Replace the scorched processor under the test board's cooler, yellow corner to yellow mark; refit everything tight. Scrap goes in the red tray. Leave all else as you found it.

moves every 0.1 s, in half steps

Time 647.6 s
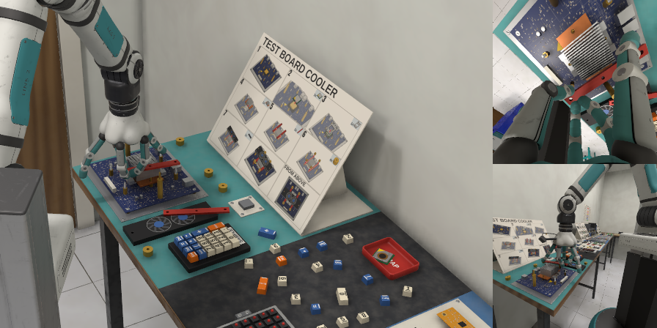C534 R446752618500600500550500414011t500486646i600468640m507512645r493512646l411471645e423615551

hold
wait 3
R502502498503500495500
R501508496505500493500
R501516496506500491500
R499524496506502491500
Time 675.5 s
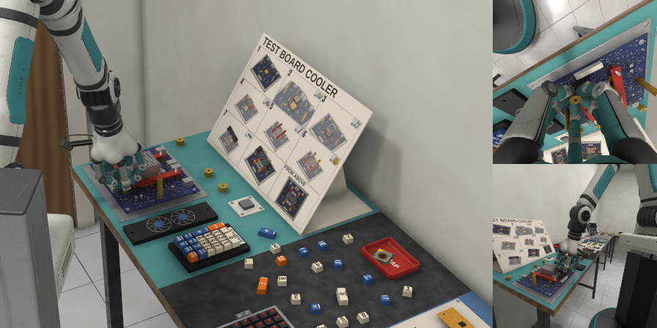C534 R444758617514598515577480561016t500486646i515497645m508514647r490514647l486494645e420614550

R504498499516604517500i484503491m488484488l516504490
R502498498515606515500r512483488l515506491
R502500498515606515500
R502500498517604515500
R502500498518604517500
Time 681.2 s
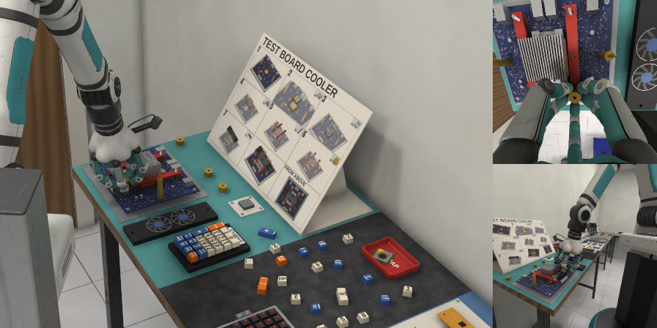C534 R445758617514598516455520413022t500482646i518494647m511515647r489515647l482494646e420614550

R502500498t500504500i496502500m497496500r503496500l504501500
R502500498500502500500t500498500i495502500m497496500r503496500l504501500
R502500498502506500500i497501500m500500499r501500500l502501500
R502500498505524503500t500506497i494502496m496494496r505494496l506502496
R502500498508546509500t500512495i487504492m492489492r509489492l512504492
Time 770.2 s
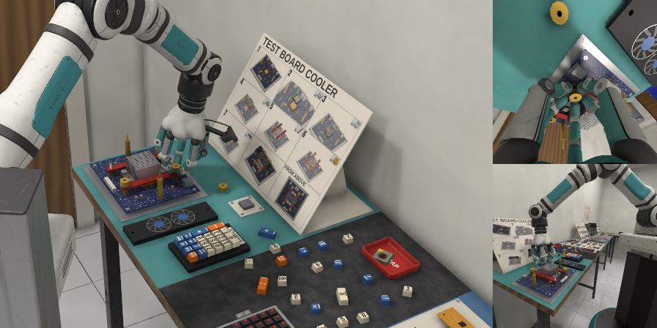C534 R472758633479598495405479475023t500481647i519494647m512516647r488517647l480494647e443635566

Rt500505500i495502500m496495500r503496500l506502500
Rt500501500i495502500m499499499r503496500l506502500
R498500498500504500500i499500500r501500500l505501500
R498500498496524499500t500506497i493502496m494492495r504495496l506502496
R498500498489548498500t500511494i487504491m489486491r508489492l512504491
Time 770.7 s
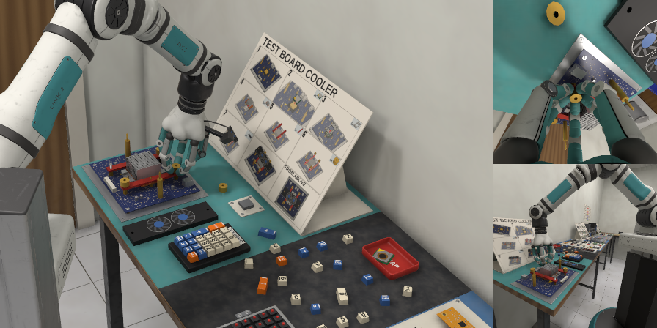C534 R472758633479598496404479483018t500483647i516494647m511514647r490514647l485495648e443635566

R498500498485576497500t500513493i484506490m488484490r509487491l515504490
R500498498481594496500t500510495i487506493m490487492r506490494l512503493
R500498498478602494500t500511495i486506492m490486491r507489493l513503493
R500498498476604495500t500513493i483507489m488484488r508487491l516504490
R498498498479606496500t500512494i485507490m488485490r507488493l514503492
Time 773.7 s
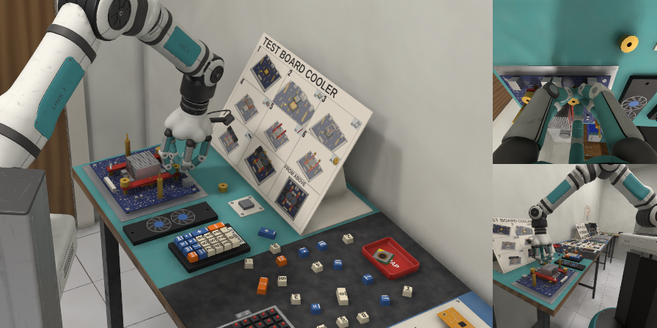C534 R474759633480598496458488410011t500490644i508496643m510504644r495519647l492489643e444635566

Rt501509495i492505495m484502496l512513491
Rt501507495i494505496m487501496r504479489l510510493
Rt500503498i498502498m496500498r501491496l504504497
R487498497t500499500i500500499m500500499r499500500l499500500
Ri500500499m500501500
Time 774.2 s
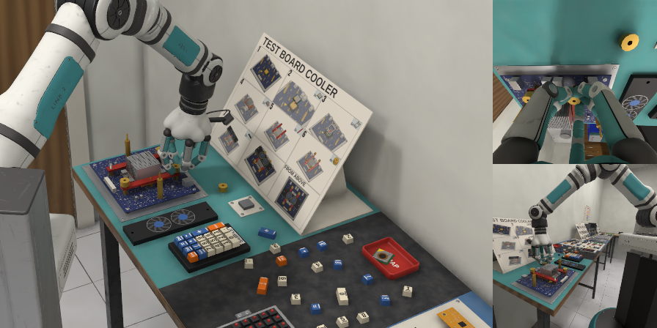C534 R473759633480598496457488410014t500488645i509494643m513504644r496520647l492488644e443635566

Ri500501500m498502500r498500501
R491498498t500500499i500501499m498502500r498500500l500501499
Rt500499499i501501499m498503499r498502500l499501499
Rt500495500i505501500m500508500r495503500l495501500
R493498497t500494501i508501502m501510501r494500500l494502501
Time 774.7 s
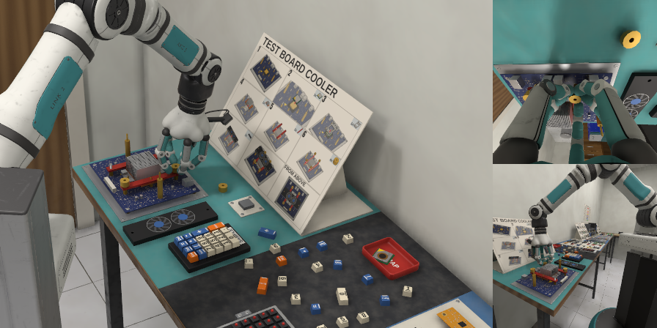C534 R472758633480598496457487411023t500483645i514493644m515509645r491522647l485487645e443635566

R495486497t500494501i510501502m501511501r495498499l494504501
R497474496502498500500i510501502m499510501r497496499l495504501
R504468497504486499500t500498501i505500502m498504501l497504501
R511470496506468499500i500500501
R517480494512444500500m499498501l499501501
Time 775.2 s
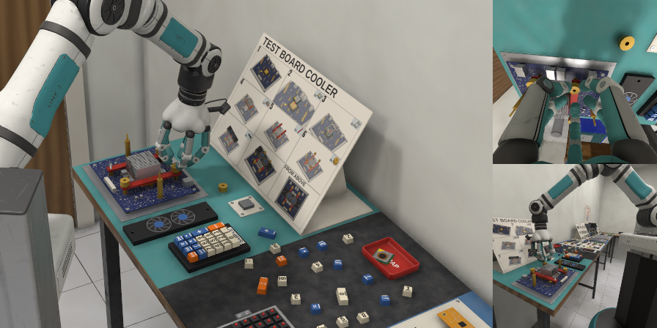C534 R473752632481598496472491404029t500478647i523494647m514519646r487518646l479493646e442632564

R523486493516424499500
R527492492518410496500
R529494492518404496500
R531498490516402497500
R531500492516400497500
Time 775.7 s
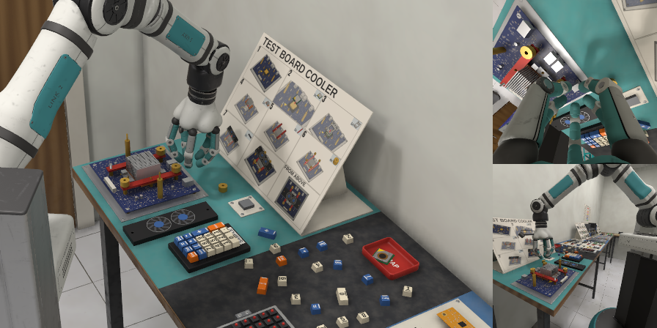C534 R480751631486599497546504411028t500478647i522494647m513518647r487518646l479493647e444631562

R529504492516400497500
R529504492513400495500
R529504490511400494500
R529506492511400494500
R529508490509400496500
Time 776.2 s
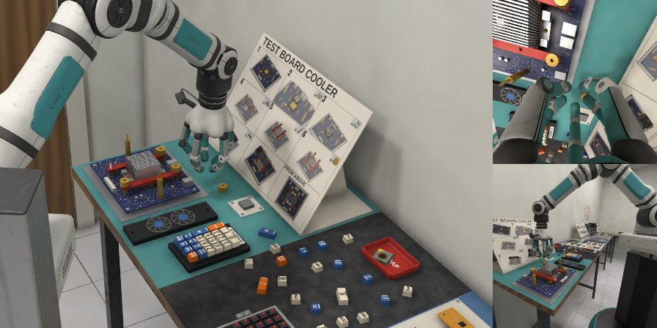C534 R489753629493600499600507493028t500478647i522494647m513518647r487518646l479493647e446632561

R529510490507400494500
R529512492507400494500
R527514492505402495500
R523516493505414495500
R519516492503430495500
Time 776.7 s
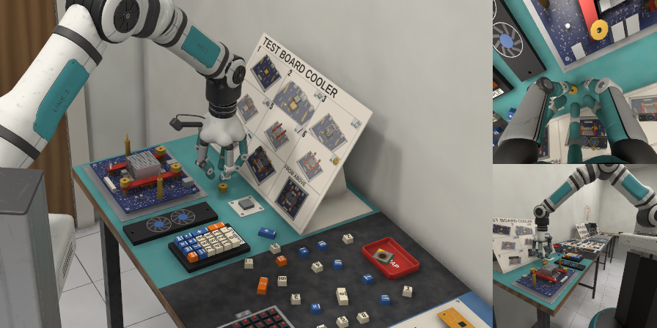C534 R497757627498600500571501570028t500478647i522494647m513518647r487518646l479493647e448634561

R513514493501452496500
R507514496499472496500
R502510498500486498500
hold
hold
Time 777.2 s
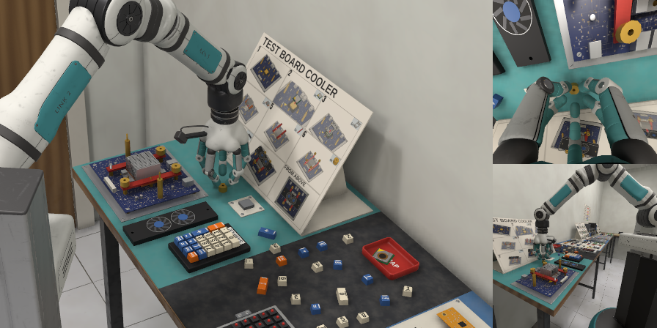C534 R498760627500600500556500583028t500478647i522494647m513518647r487518646l479493647e449636562

R499504496
R499514494
R497522495
R497524496502500500500
R500520498
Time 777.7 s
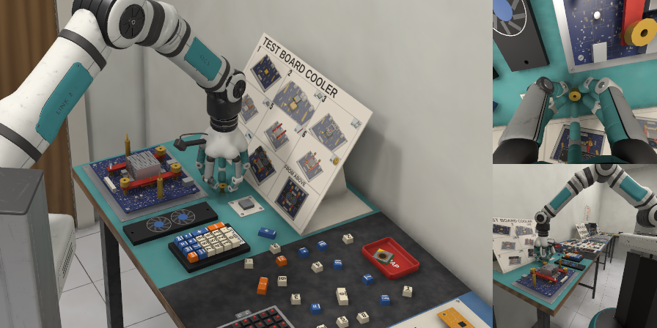C534 R498765626500600500556500583028t500478647i522494647m513518647r487518646l479493647e450637563

R500512498
R500504498
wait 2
Rt500502500i498500500m498498500l502501500
Rt500505500i495501500m496496500r502497501l505502500
Rt500505500m496495500
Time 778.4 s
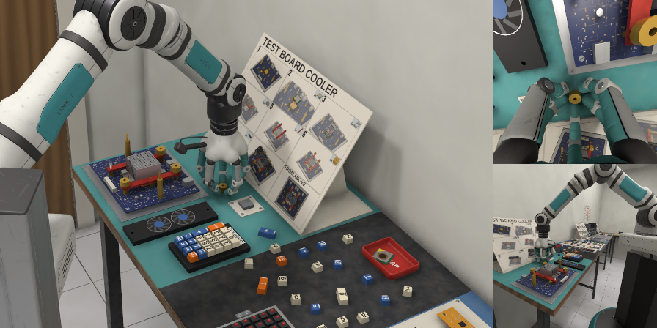C534 R498767626500600501556499583025t500480647i520494647m512516647r487518646l481494647e451638564

Rt500505500i495501500m496495499r503496500l505502500
Rt500505500i495501500m496495500r503495500l505502500
Rt500501500i495501500m499499499r503495500l501500500
Rt500502499i499500500m498497499r501498499l503501499
R498500498t500507496i493503495m494491494r505493495l509503495
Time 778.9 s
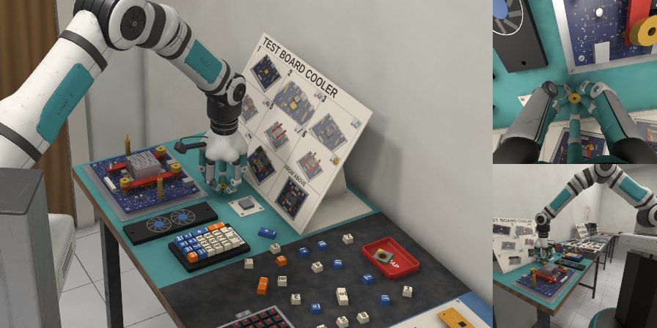C534 R498766626500600501556499583018t500483648i515495648m510514648r490514648l483494648e451638563

Rt500512494i486505491m490486491r509488491l516506491
Rt500515491i482506488m488483487r511484488l520507487
Rt500514492l519507488
hold
Ri483505490
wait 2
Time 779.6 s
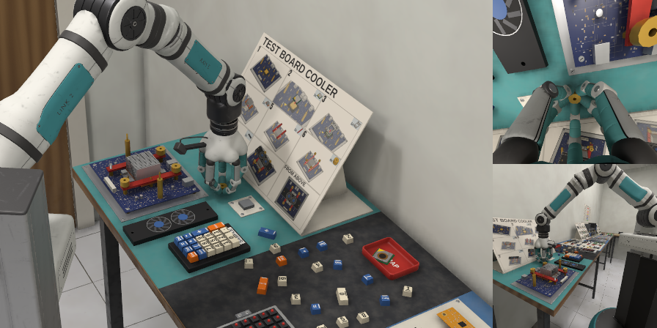C534 R498767626500600501556499583015t500485647i514496646m509512647r491514646l485495647e451638564

R500486498
R498474498500496500500
R484462499500478500500
R464454501500456500500
R444452507500428500500
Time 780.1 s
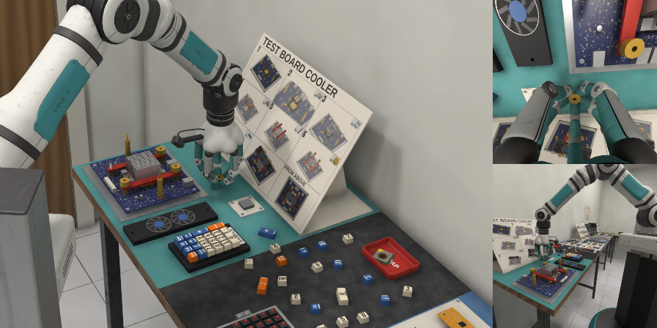C534 R495760627500600501542499591015t500485647i514496646m509512647r491513646l485495647e448634561

R430458508500408500500
R424468508500400500500
R424472508500398500500
R424476508500396500500
R426480507500396500500
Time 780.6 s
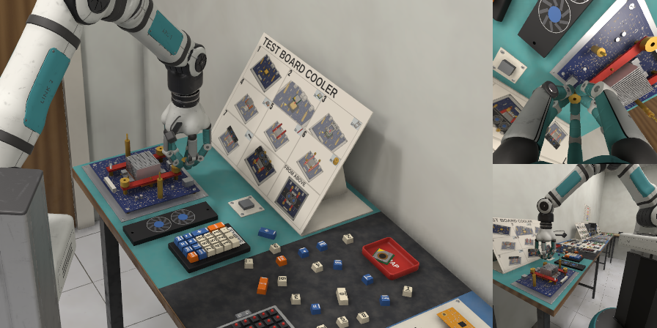C534 R477752629500600501463499593015t500485647i514496646m509512647r491513646l485495647e437625559

R426482507498398500500i483504490l518508488
R426484509498398500500
R424488508500396500500
R424490508500396502500
R426494507500398502500
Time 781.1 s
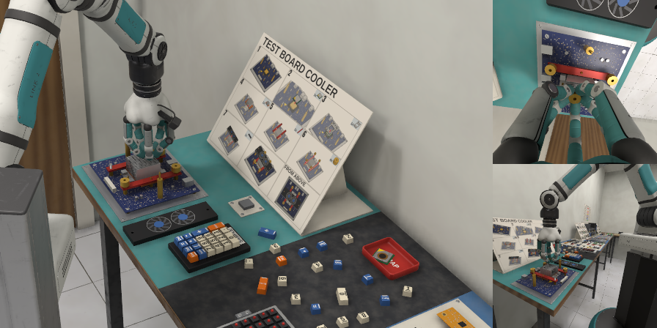C534 R457748632501600500403500524015t500485647i514495646m509512647r491514646l485495647e427621558

R426496509500398500500
R428502507500400500500
R432510506500404502500
R446520505500424502500
R464528503500448500500
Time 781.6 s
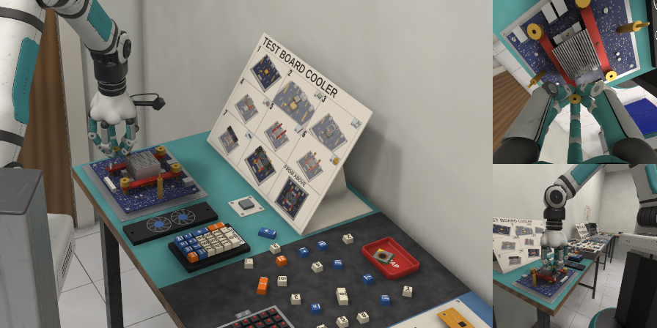C534 R437750634500600500425500434015t500485647i514495646m509512647r491514646l485495647e420620559

R484526499500474500500
R496520499
Ri484505490r509484489
R502502498
hold
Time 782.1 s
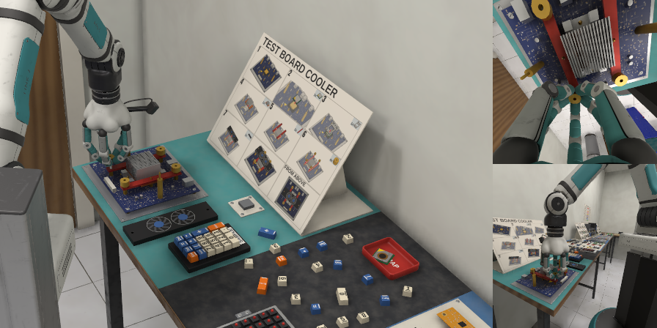C534 R435755634500600500433500426015t500485647i514495646m509512647r491513646l485495647e419622562

hold
R502502498
R502506498
R502508498
R502508498
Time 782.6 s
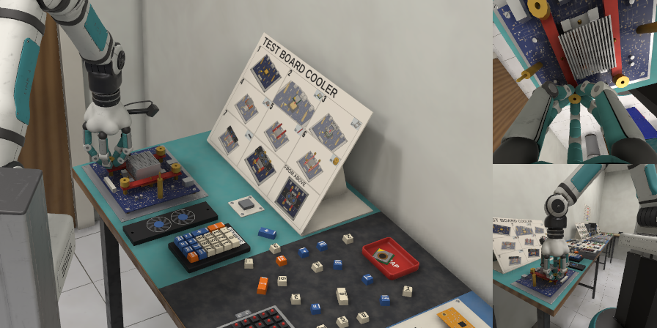C534 R435757634500600500433500426015t500485647i514495646m509512647r491513646l485495647e419623563

R502508498
R500508498
hold
R500500498
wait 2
R498500498502500489500
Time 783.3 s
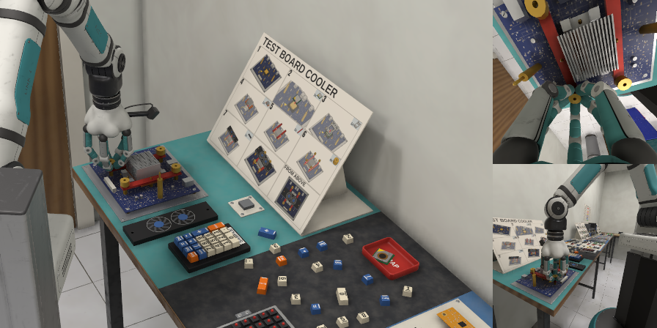C534 R435758634500600500433500426015t500485647i514495646m509512647r491513646l485495647e420623563

R495500497505500476500
R495500497506498472500
R496500499507502474500
R498500498509524484500r508485491l517509489
R500500500511548496500
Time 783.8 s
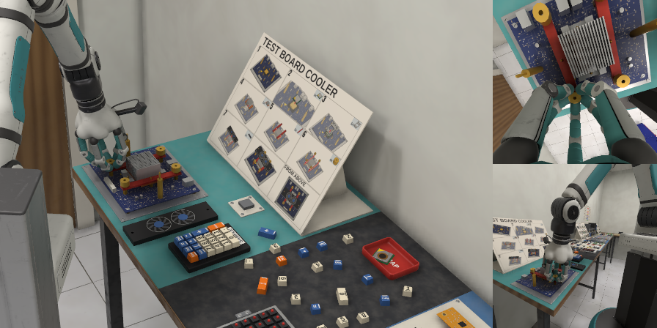C534 R434758634520598505429517431014t500484647i515495647m510511647r492513645l486495646e414622563

R500498500515574501500i482506489r506486492
R502498500519594502500
R502500500523604503500
R502500500523606503500
R502498500523606503500m487486489l518507489
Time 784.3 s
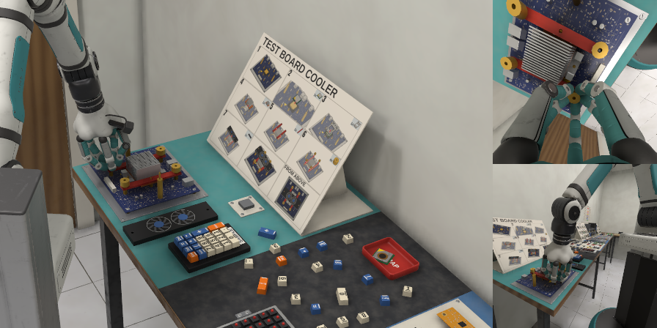C534 R434758634520598504402520509014t500484647i514494646m510511646r492513645l485495647e414622563

R502498500523604503500
R502500500523604503500
R502500500523604503500
R502498500524606505500t501515491i484506490m489486490l520508487
R502498500524606505500
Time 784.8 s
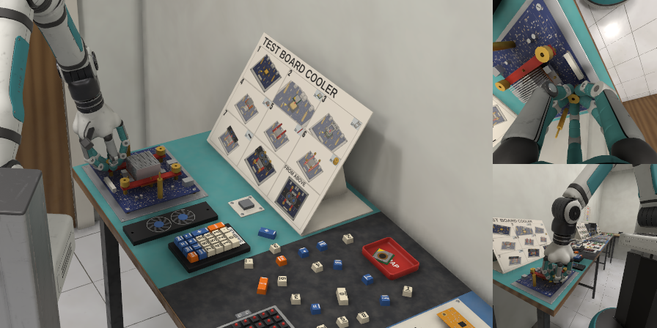C534 R434758634520598504444508583015t500484647i513495645m508512646r490513646l484494648e414622563

R502500500521604504500i485505491r508485490
R502500500521604504500
R502498500523604503500
R504498499523606503500i486504492m491483489r510484489
R504498499523606503500
